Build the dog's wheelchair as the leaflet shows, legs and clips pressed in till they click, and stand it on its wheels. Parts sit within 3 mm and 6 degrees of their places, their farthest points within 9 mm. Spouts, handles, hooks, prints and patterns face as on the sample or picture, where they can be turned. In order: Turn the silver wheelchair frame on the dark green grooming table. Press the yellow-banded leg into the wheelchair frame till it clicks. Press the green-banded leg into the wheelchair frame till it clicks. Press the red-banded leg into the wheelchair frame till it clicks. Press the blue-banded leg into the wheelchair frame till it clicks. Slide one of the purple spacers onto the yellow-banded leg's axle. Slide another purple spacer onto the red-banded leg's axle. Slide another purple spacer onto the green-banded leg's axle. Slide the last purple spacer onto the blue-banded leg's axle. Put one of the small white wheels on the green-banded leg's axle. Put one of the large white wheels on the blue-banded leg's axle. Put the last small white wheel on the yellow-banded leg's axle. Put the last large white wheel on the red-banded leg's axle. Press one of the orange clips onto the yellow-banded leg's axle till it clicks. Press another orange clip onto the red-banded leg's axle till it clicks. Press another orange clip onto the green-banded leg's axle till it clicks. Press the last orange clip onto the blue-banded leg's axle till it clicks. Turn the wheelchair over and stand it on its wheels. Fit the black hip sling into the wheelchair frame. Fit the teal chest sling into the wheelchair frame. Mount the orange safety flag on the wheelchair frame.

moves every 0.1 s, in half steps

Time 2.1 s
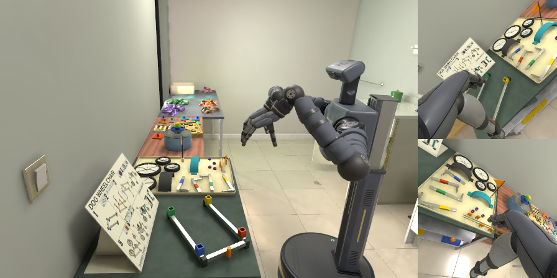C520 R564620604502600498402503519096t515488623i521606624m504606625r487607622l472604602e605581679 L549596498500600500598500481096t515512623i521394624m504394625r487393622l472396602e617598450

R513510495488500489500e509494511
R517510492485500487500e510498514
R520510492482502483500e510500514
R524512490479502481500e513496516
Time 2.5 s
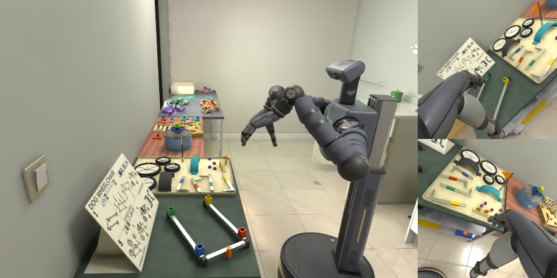C520 R569623602514598486403516518096t515488623i521606624m504606625r487607622l472604602e607580682 L549596498500600500598500481096t515512623i521394624m504394625r487393622l472396602e617598450

R528510488476504479500e515498520
R532506485471506475500e519496522
R537502482468508473500e520496524
R538496480464510471500e522500527
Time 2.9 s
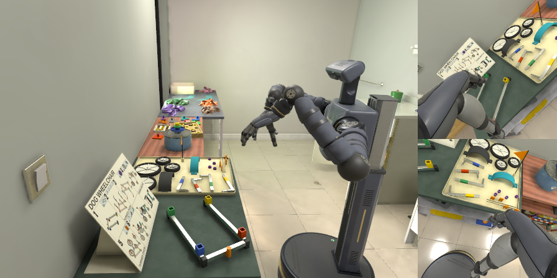C520 R577623597530588463409539517096t515488623i521606624m504606625r487607622l472604602e611579687 L549596498500600500598500481096t515512623i521394624m504394625r487393622l472396602e617598450

R537488477459512467500e526500530
R536478476455516467500e529500529
R534468475453520466500e530500530
R529456476451524462500e532502531
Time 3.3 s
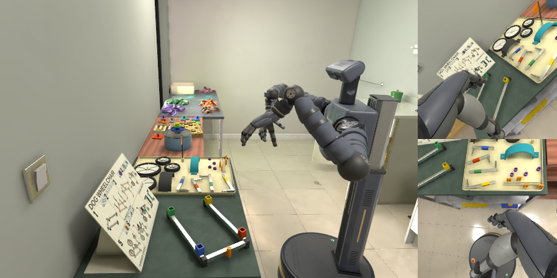C520 R585617591543559432425566510096t515488623i521606624m504606625r487607622l472604602e617579693 L549596498500600500598500481096t515512623i521394624m504394625r487393622l472396602e617598450

R517444478448528459500e533502530
R507432483443532459500e537500530
R494422491440538457500e542502534
R481416504439542454500e542506531
